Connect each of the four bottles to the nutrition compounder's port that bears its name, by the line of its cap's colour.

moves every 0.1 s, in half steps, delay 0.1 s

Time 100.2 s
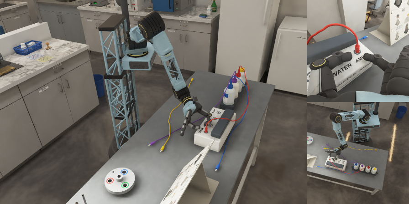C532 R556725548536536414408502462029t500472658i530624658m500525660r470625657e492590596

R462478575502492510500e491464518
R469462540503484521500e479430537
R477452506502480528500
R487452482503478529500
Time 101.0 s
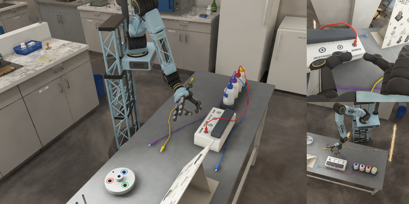C532 R546708555543552426425475439030t500472658i530623659m500525660r470625657e484560617

R495454466505478530500
R495452466503478529500
R495452466503476529500
R493454465504476531500
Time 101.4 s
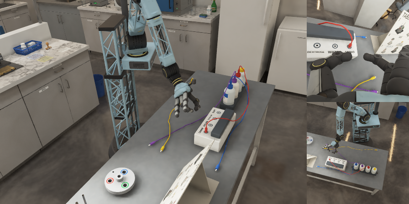C532 R545699548542563435443462427030t500472658i530623659m500525660r470625657e480549628

R493456465504478531500
R499458466505478530500
R500468464505478530500
R502478461503478529500
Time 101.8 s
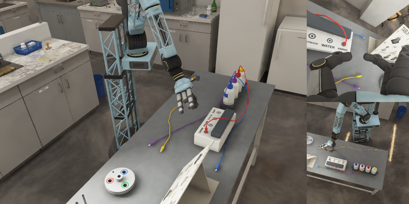C532 R544689540537574444467455417030t500472658i530623659m500525660r470625657e481544635

R507490459503476529500
R513502457503476530500
R516514454503478530500
R523524451503478529500
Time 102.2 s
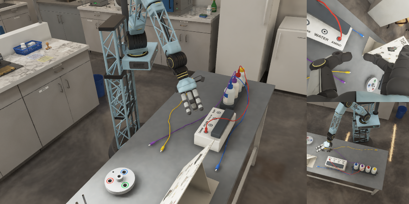C532 R546689531529583453493452412030t500472658i530623659m500525660r470625657e486548632

R523534449503478529500
R524542447503478530500
R531548448503478530500
R531550448501478530500
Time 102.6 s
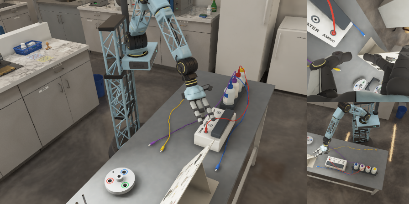C532 R551697520517590459519457412030t500472658i530623659m500525660r470625657e497559621

R529550447502476528500
R529548447503476529500
R529550447503478530500
R530550446501478530500
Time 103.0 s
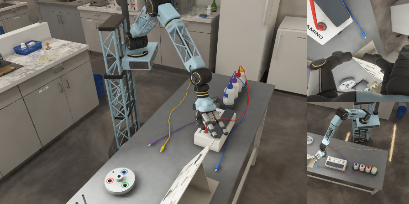C532 R557708508504593464544466417030t500472658i530623659m500525660r470625657e507576611

R531550448501476530500
R529550447501476530500
R528550449502478528500
R528550449500478527500
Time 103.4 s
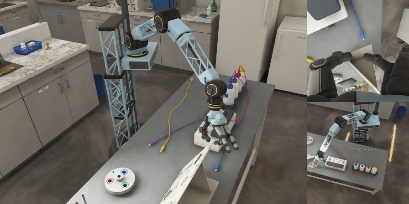C532 R563719496489593466564481426030t500472658i530623659m500525660r470625657e518598603

R525554454499480524500
R520562465499484520500
R514564476500488513500
R507554490
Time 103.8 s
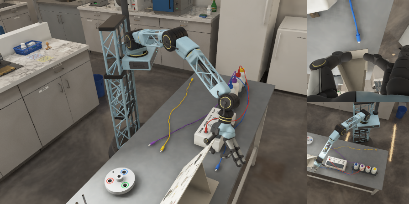C532 R567732487478591465576494435030t500472658i530623659m500525660r470625657e525621599

R501538498
R500516500
hold
R500500500
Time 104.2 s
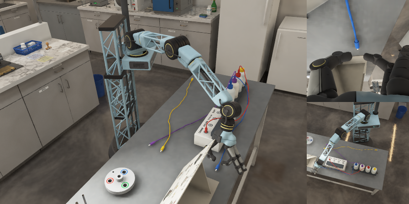C532 R568738487477591465577494436030t500472658i530623659m500525660r470625657e526626598

hold
R497498501
R498500499
R498512499
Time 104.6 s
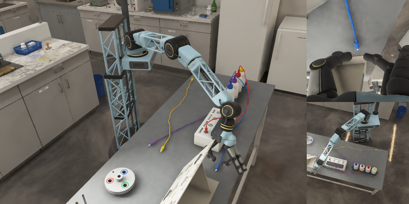C532 R568738487477591465577494436030t500472658i530623659m500525660r470625657e526625598

R498530499
R500542500
R500546500e499536493
R499540502e499532493
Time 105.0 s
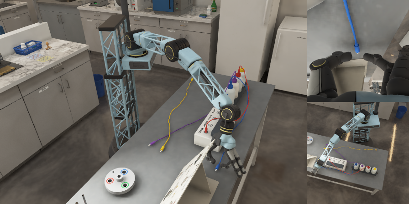C532 R568745486477591465577494436030t500472658i530623659m500525660r470625657e526632597

R500530500e501522498
R501516503e504512497
R504516502e500508500
R504514502t500499503
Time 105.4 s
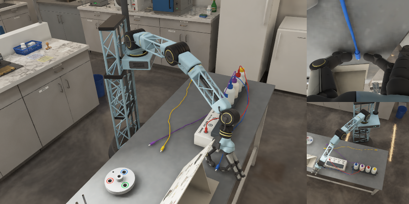C532 R567749486477591465577495436029t500473656i530623659m500525660r470625657e526634597

hold
Rm500499500
R502514501498500499500t500503502m500495500
hold
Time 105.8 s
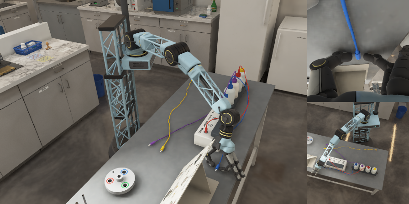C532 R567749487477591465577495436027t500474656i530623659m500524660r470625657e526634597

Rt500503502m500495500
R504514500m500495500
Rt500502502m500495500
Rt500502502m500495500
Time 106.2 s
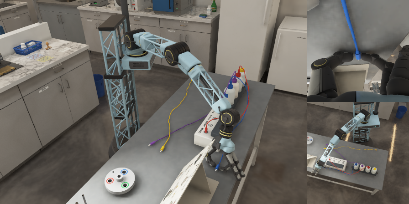C532 R567749487477591465577495437018t500476656i530623659m500517660r470625657e526634597

Rt500503502m500495500
Rt500503502m500495500
R501514498t500503502m500495500
Rt500499502m500499500
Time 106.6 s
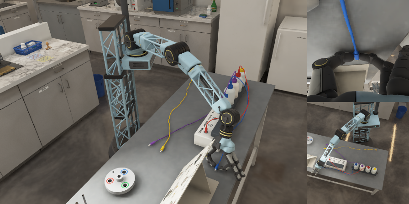C532 R568749487477591465577495437011t500479656i530623659m500513660r470625657e526634597

Rt500500501i500500499m500496498r500497502
Rt500503500i500496503m500493496r500493506
Rt500504499i500492506m500492495r500492506
Ri500493505r500492506
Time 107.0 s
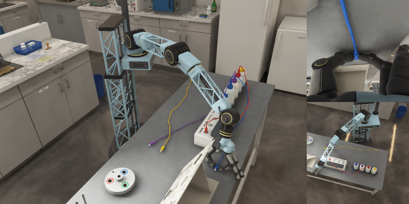C532 R567749487477591465577495436009t500479655i530615665m500511659r470619662e526634597

Rt500505500i500495503m500491496r500492506
Ri500496503r500492505
Ri500496503r500492505
Rr500492505
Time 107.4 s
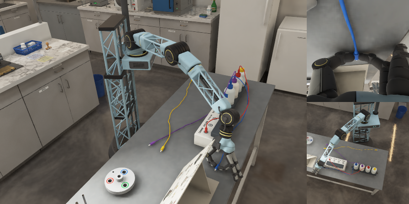C532 R568749486478591464577494436008t500480655i530612668m500511660r470609668e526634597

R497512501t500506499i500497502m500489494r500492504
R497502501t500513496i500499500m500479487r500494504
R497488501t500520490m500469476
R497458501500502500500t500522488i500498501m500466472r500496502
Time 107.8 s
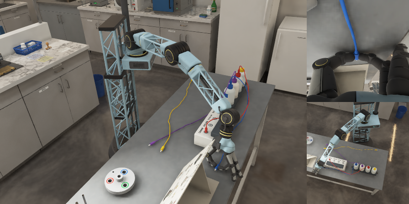C532 R568748486478591464577494436007t500481656i530610669m500511660r470601673e526633597

R497428505499504497500t500523486i500499501m500463469r500495502
R500414513497510487500t500521488i500501499m500465473r500495502
R500420522497520479500t500518489i500501499m500468475r500495502
R498428526497524474500t500516491m500471478r500495502
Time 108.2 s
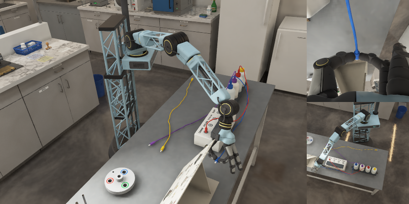C532 R567732489483592464570486430007t500482657i530607671m500512661r470596675e523614600

R500436527497526471500i500496502m500470477r500497502
R500440527497526470500i500495503m500471478r500499501
R498440526497524470500t500514492i500495503m500474481
R496440525498524472500t500516490i500496502m500471478e460424518
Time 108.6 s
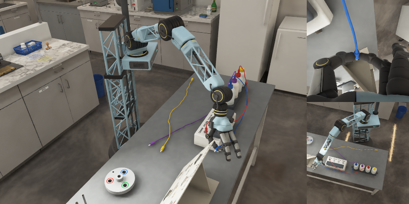C532 R568719495496593463551470419007t500481657i530602673m500511661r470593677e517595604

R497442528498526472500t500517490i500498501m500470477
R497446528497526471500t500514493i500497501m500475482r500498501
R497450528497524471500t500512494i500497501m500477484
R498456530497524471500t500510495m500479486r500499500
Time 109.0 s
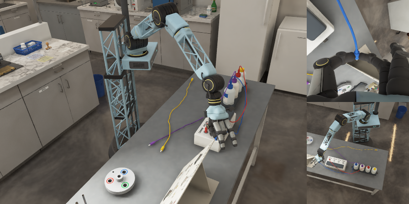C532 R567707500509591460527459413006t500481658i530598675m500510661r470592678e510579610

R495462531497526470500t500511494i500497501m500481487r500502499
R495468536497526470500t500512493m500480486
R496474538497524471500i500498501m500481487
R498482539497524471500t500514492i500499500m500478485
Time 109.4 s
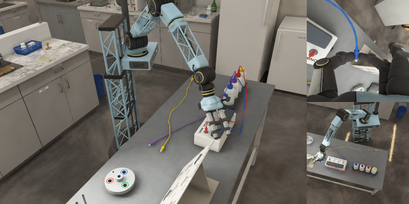C532 R567699508521586454500453412006t500481658i530595676m500510661r470593677e506567618

R499488542498524472500t500516490m500474481r500501499
R496490543498524472500t500519488m500471478
R496492543497526471500t500521486m500468474
R498494544497526471500t500523484m500466471r500501500
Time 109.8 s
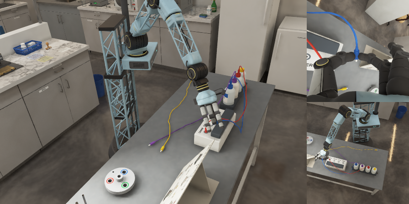C532 R566697517529580447472454416006t500481658i530594676m500510661r470594676e505560625

R501494543496524473500t500524483m500464469
R496494543496524473500
R498494544497524471500
R498494544497526471500
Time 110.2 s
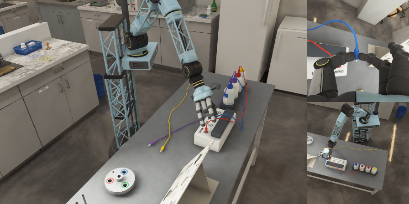C532 R566695526535571439448460424006t500481658i530594676m500510661r470595676e506555631

R500494545495526470500
R502494546495524470500e516492526
R500496545497524471500e516494522
R501500543496526473500e513498513
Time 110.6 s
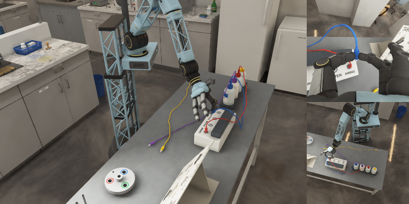C532 R566694536537561430427472438006t500481658i530594676m500510661r470595676e509553637

R502504541496526473500e515504505
R504522540497526471500
R508538538495524470500
R510556534494524472500
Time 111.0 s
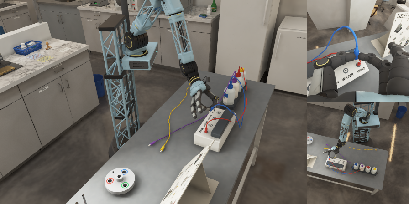C532 R567697544534551421412488454006t500481658i530594676m500510661r470595676e514556636

R511568532496526473500
R512572529497524474500
R512572522496518478500
R508562511497510487500
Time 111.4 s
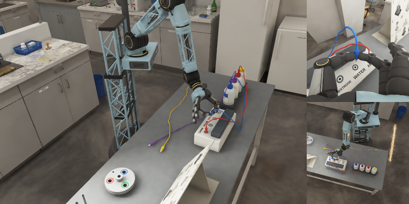C532 R569712550529543414405505470006t500481658i530594676m500510661r470595676e525570627

R507550504t500522484m500467474r500499500
R504526502498500499500t500520486i500498501m500470477r500498501
R500510500t500517489i500494503m500474482r500494503
Rt500514491i500493503m500479486r500494503
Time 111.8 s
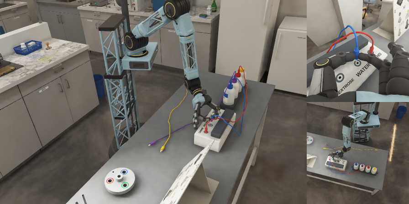C532 R570719551528541413404507472006t500481658i530592677m500510661r470593677e528577624

Rt500513491i500498501m500481487r500498501
Rt500515490i500502499m500477484r500501499
Rt500518488i500504498m500473481r500502499
R500500500496500500500i500504498r500502499
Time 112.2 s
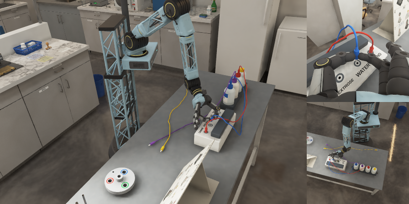C532 R570719551528541413404506472006t500481658i530591678m500510661r470592677e528577624

R499500502490500497500t500517488i500502499m500475482r500501500
R498504504484502496500t500514491i500499501m500479487r500498501
R496504503477502497500t500512492i500499500m500482489r500499500
R497504501472502497500t500514490i500501500m500478485
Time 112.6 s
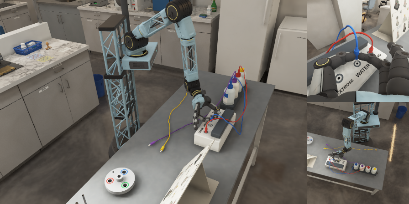C532 R569719551528531409404505472006t500481658i530592677m500510661r470592677e533583623

R496504503469502495500t500517488m500475482r500502499
R496506503469502495500t500519487i500502499m500472479
R498506504470502496500t500521485m500469476
R500504504477502497500t500523483m500466472
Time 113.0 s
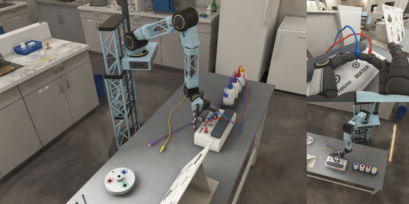C532 R569720551528510404404501472006t500481658i530594677m500510661r470594677e542597622

R498502504485502499500t500524482m500465471
R497500501492500498500t500522484i500499501m500468475r500499500
R500500500496500498500t500519486i500494503m500472479r500494502
Rt500516489i500491503m500476484r500492503
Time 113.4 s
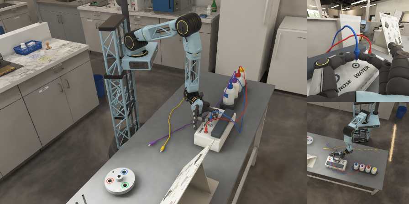C532 R569720552527503404404500473006t500481658i530592677m500510661r470592677e544602621

Rt500512491i500495502m500481488r500495502
Rt500513491i500501499m500480487r500501500
R500506500t500516489i500505498m500477484r500504499
R501514498t500518488i500505498m500473481r500505498
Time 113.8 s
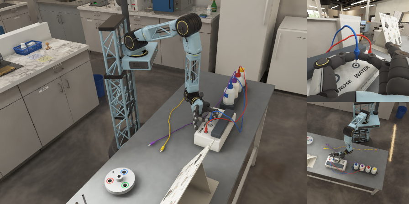C532 R569720552527503404404500473006t500481658i530589678m500510661r470590678e544602621

R501518498t500520486i500504498m500470478
R503518499t500522484i500503499m500467474r500501499
R503514499t500524482m500465471
R500512500
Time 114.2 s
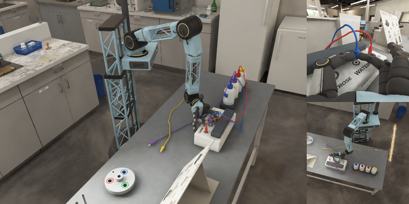C532 R569724552527503404404500473006t500481658i530594676m500510661r470596675e545606621

R500510500r500498501
R501510498
R501510498
hold
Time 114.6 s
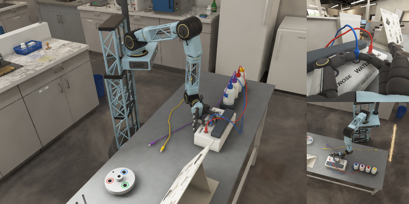C532 R569725552528504404404501472006t500481658i530594676m500510661r470596675e545607620

hold
hold
R501506498496502500500
R500510500
R500514500496502500500
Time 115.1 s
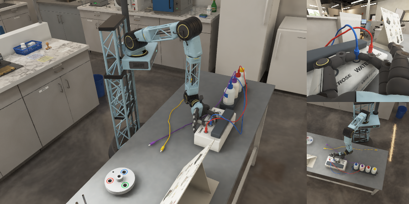C532 R569726552528504404404501472006t500481658i530594676m500510661r470596675e545607620

R501516498
R501520498
R501520498t500523483m500464468
R501516498
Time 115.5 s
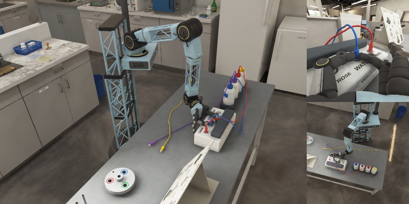C532 R569727552529503404404501471006t500481658i530594676m500510661r470596675e546609619

hold
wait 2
R501510498
R501506498
R503500499
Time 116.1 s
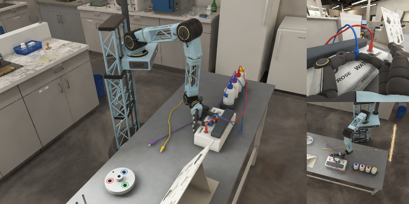C532 R569727552529503404404501471006t500481658i530594676m500510661r470596675e546609619

R503496499
hold
hold
R501498498t500513492m500479486r500499500
Rt500501500m500499500r500500501
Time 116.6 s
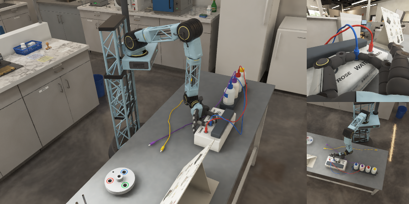C532 R569727552529503404404501471006t500481658i530594676m500510661r470596675e546609620

R501500498t500499500m500501500r500500501
R503500499r500499500
Rt500499500m500501500r500499500
Rt500498500m500501500r500501499
Rt500495500i500502499m500506500r500502499
Rt500492499i500515492m500511499r500514492
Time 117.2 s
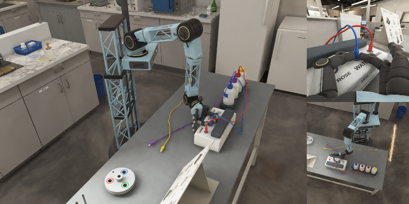C532 R569727552528502404404500472009t500479659i530594676m500512661r470596675e546609620

Rt500491500i500517491m500510499r500520488
Rt500492499i500516490r500520488
Ri500515489r500515490
R502500501i500513490r500508493
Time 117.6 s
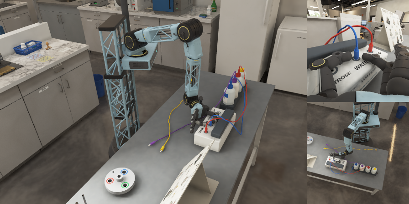C532 R569727552528502404404500472028t500470658i530612667m500522660r470618663e546609620

R497498514t500495500m500503500r500504496
R494496535t500496500i500505496r500504496
R485492560i500503498r500503497
R476488578t500502501
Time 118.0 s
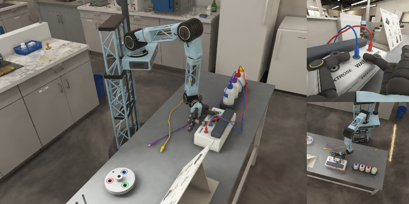C532 R568726557528502404404500472035t500466657i530623658m500525661r470620661e548608622

R470486590499500502500t500505501
R467484593499498506500t500506501r500503497
R467478566501492516500r500503497
R467472530503486529500r500503497
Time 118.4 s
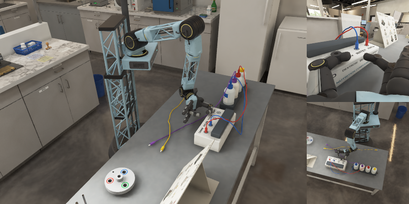C532 R561723576529504404404496471031t500470658i530625657m500525661r470618663e550605627

R470472498505484534500r500503497
R475472483505482534500r500505496
R480474477506482532500
R479474476506482532500
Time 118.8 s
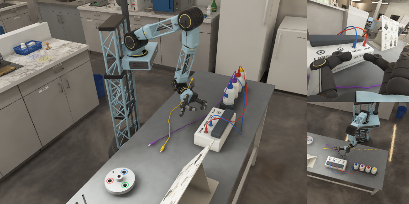C532 R556717576539516409413475458030t500472658i530625657m500525661r470618663e546590631

R477474475505482534500r500505496e471432526
R477476475505482534500r500504496
R476478477506482532500
R474480476506482532500r500504496
